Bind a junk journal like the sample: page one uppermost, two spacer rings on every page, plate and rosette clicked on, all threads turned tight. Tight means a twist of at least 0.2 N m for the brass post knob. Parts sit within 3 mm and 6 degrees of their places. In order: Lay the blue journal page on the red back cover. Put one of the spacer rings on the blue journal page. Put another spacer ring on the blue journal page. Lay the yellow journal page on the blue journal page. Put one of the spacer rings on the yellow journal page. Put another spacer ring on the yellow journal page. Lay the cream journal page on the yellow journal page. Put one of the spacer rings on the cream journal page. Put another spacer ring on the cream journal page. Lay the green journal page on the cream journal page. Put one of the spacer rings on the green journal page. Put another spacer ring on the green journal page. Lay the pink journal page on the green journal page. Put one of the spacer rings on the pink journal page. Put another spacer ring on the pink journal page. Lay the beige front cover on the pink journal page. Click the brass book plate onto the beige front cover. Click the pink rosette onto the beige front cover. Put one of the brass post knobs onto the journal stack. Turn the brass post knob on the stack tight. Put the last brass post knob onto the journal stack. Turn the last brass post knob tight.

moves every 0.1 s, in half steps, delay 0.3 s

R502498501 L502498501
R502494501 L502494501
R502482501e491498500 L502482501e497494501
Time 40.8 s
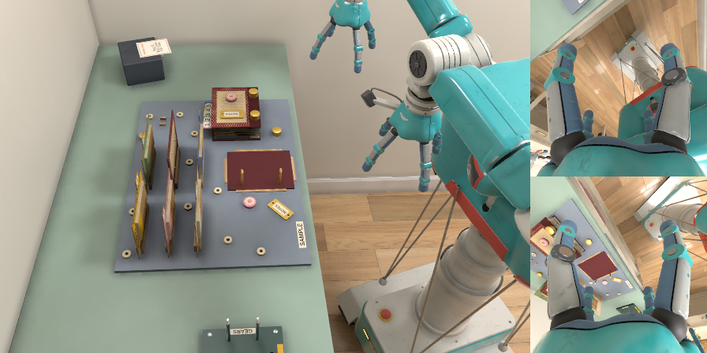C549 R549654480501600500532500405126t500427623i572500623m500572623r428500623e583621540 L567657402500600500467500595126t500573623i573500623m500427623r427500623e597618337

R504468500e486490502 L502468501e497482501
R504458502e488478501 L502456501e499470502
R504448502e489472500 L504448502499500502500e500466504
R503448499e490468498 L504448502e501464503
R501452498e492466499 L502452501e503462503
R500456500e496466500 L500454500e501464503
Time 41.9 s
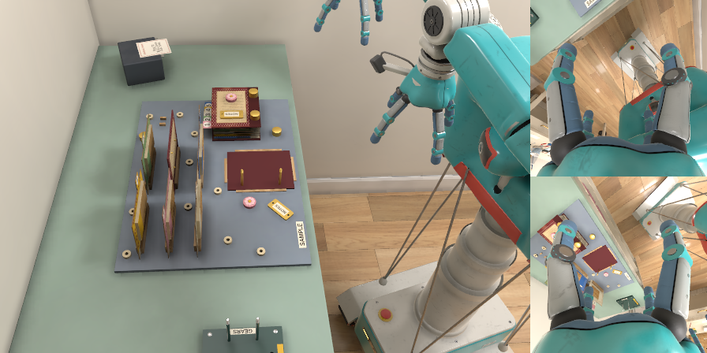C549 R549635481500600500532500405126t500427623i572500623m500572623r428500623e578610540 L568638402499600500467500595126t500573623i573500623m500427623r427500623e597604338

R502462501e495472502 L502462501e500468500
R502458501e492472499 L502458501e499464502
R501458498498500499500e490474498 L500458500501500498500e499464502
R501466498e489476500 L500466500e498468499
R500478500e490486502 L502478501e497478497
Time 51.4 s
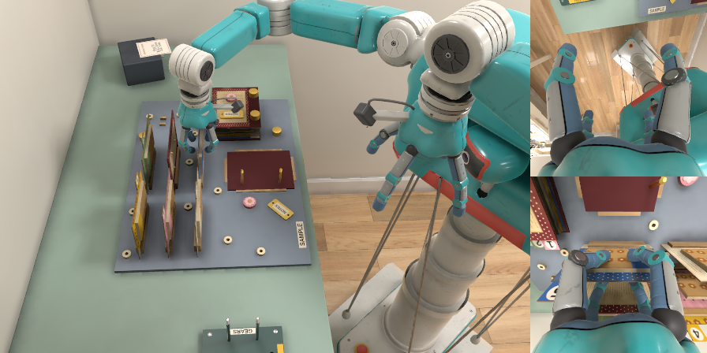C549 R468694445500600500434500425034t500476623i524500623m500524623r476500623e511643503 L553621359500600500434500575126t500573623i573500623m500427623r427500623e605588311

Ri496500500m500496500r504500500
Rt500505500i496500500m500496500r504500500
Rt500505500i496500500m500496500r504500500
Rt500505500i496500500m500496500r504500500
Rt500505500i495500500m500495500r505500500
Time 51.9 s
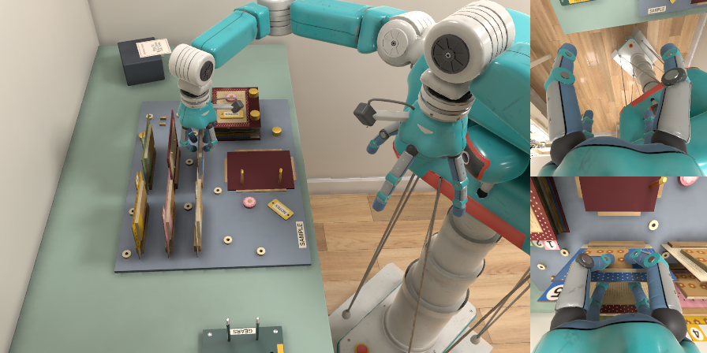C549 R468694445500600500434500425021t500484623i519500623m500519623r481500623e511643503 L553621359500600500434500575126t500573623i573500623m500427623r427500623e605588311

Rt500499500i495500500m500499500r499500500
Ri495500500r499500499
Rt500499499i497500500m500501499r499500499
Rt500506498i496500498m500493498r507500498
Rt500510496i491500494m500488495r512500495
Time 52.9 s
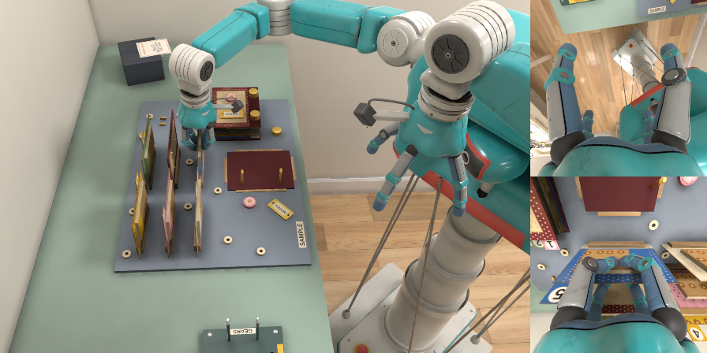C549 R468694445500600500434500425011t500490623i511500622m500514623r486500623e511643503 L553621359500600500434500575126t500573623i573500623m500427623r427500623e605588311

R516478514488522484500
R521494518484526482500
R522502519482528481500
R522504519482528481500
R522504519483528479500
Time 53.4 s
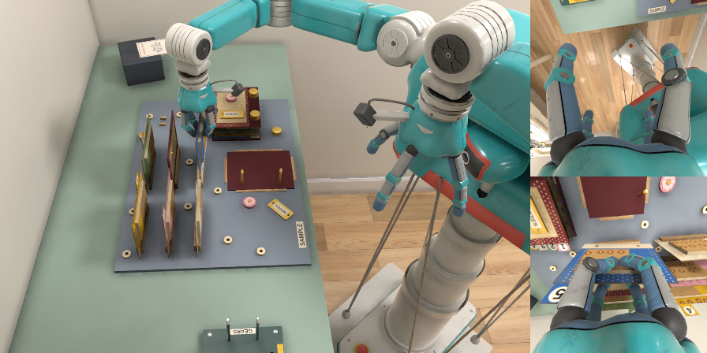C549 R470684446507600494427501432010t500490623i511500622m500513623r486500623e512639506 L553621359500600500434500575126t500573623i573500623m500427623r427500623e605588311

R522504519483528479500i489500494m501486493
R522504519482528481500
R524506519482528481500
R524506519483528479500
R522504519483528479500
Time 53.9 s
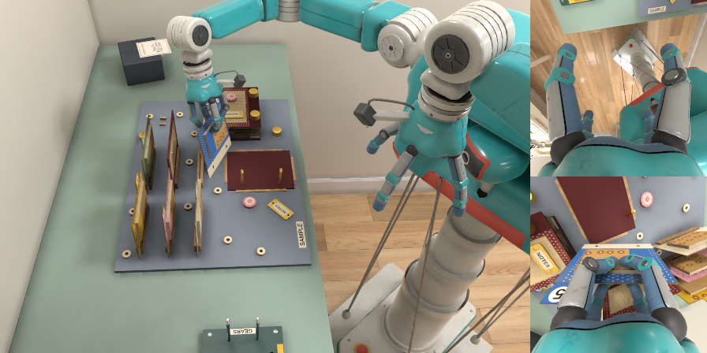C549 R477686451521594473411507455010t500490623i511500622m500513623r486500623e521641515 L553621359500600500434500575126t500573623i573500623m500427623r427500623e605588311

R522504519483528479500
R525506518480528480500i490500495m501486493
R525506518482528481500m501486493
R524506519483528479500m501486493
R523504517483528479500m501486493
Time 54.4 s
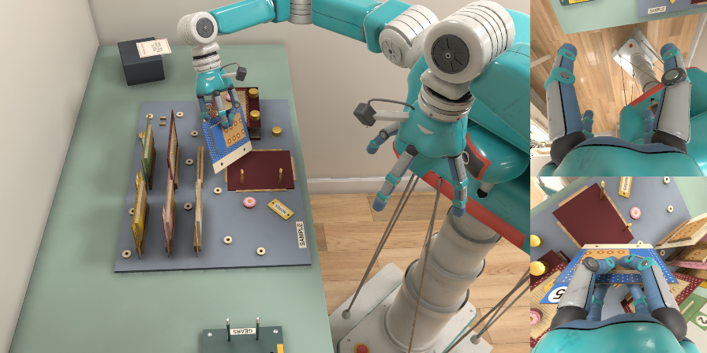C549 R483687455528584453405518475010t500490623i511500622m500513623r486500623e528646520 L553621359500600500434500575126t500573623i573500623m500427623r427500623e605588311

R523506517482528481500m502486493
R525506518482528481500m502486493
R525506518483528479500m502486493
R525504518483528479500m502486493
R525504518482528481500m502486493
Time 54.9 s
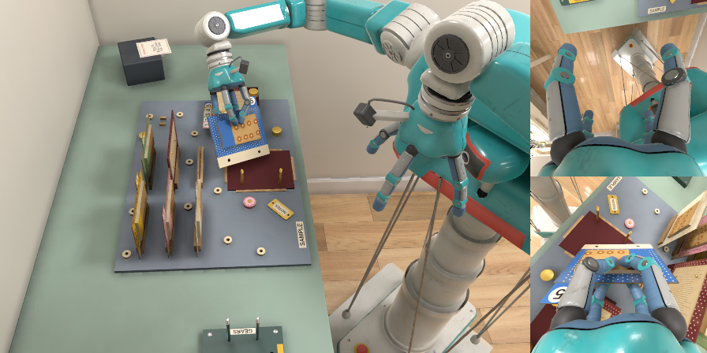C549 R489689458527569433406533496010t500490623i511500623m500513623r486500623e541654525 L553621359500600500434500575126t500573623i573500623m500427623r427500623e605588311

R525506518482528481500t501510495m502486493
R525506518482528481500m502486492
R526506516482528481500m502486492
R524506515484526482500t501510494m502486492
R519504513487520485500t501510494m502486492
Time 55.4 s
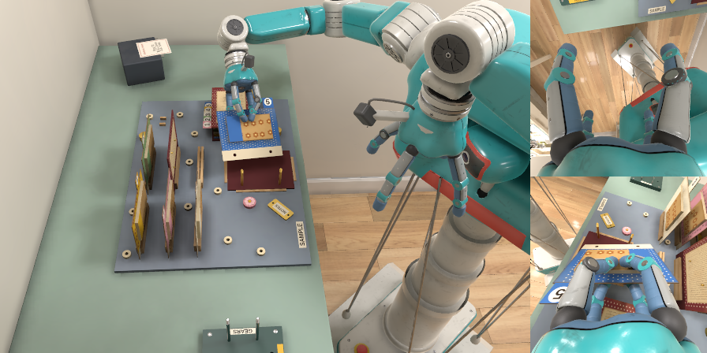C549 R495691462518552417415550513010t500490623i511500623m500513623r486500623e555661529 L553621359500600500434500575126t500573623i573500623m500427623r427500623e605588311

R514502508490514489500t501510494m502486492
Rm502486492
Rm502486492
R500496500500500500500m503486492
Rm503486492
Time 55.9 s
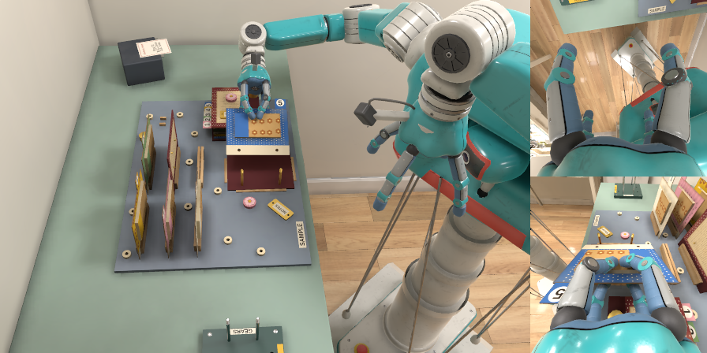C549 R500692466506539408427565522010t500490623i511500623m500513623r486500623e568666529 L553621359500600500434500575126t500573623i573500623m500427623r427500623e605588311

R501498498m503486492
R503500484498500499500m503486492
R505502465496500498500t501510494m503486492e493504497
R507502455496498498500t501510494m503486493e493508495
R507502455496498498500t501510494m503486493e492512492
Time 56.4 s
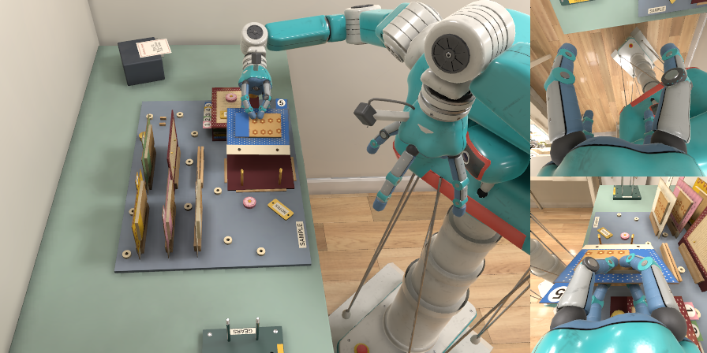C549 R500692465506538408428565522010t500490623i511500623m500513623r486500623e569666529 L553621359500600500434500575126t500573623i573500623m500427623r427500623e605588311

R505506463t501510495m503486493
R503510473498500499500m503486492
R502512486498500499500m503486492
R502514495t501510494i491500495m503486492
R502514501t501510494m503486492
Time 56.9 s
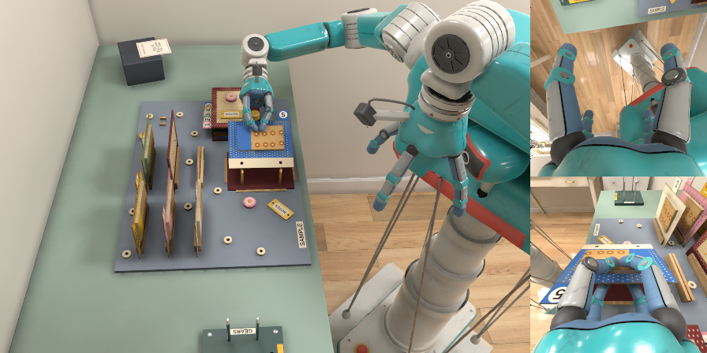C549 R502693455507535407429567520010t500490623i511500623m500513623r486500623e567669528 L553621359500600500434500575126t500573623i573500623m500427623r427500623e605588311

R500512500t501510494m503486492
R501508498t501510494m503486492
Rt501510495m503486493
Rt501510495m503486493
Rt501510495m503486493
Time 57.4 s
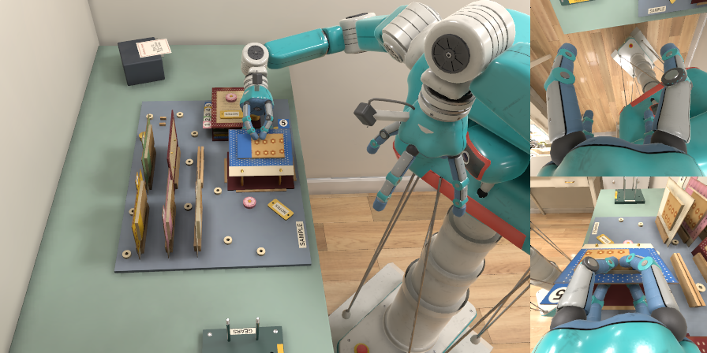C549 R502697453507534406429568519010t500490623i511500622m500513623r486500623e567671526 L553621359500600500434500575126t500573623i573500623m500427623r427500623e605588311

Rt501510495i493500497m503487493r512500494
R500502500506500501500t501509495i494500497m503489494r510500495
R500508500515500500500t501508496i495500498m503490495r509500496
R501512498522500501500t501507496m503491495r508500496
R502514496525500502500t501507497i495500498m503491496
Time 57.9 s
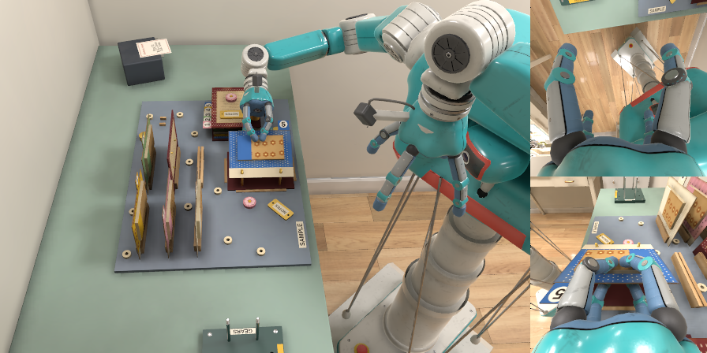C549 R502698453507534406429568519010t500490623i511500622m500513623r486500623e567671526 L553621359500600500434500575126t500573623i573500623m500427623r427500623e605588311

R502516496525500502500t501506497i496500498m503491496r508500497
R500516496525500502500m503492496
R499512497522500501500i495500498m503492496
R501508498517500501500m503492496
Rm503492496
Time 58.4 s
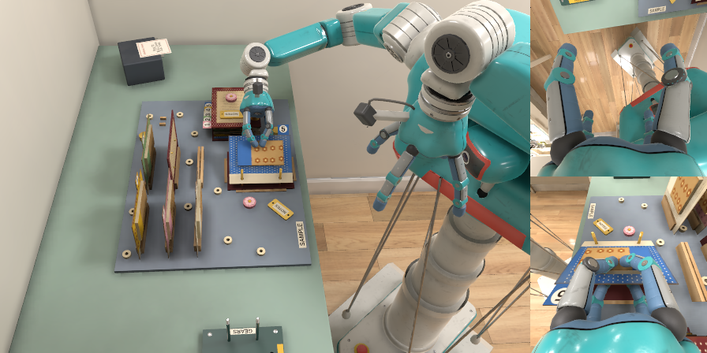C549 R502702452507551415428562531011t500490623i511500623m500514623r486500623e564665529 L553621359500600500434500575126t500573623i573500623m500427623r427500623e605588311

Rt501505497i496500498m503492496
Rm503492496
Rm503492496
Rt500504498i497500499m502494497r506500497
Rt500501500i499500500m501498499r502500499
